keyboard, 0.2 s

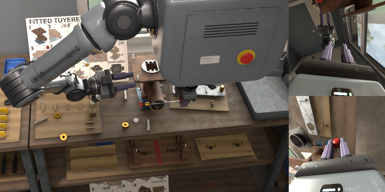R 199 1155 1183, -4 96 29, 16 29 -94, 24. L -8 1030 1155, 95 1 30, -26 -44 86, 31. Base. Camera 2075, 3 69 72, 100 -4 0

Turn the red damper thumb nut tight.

R> x23 L> f13 k8 e1 l2
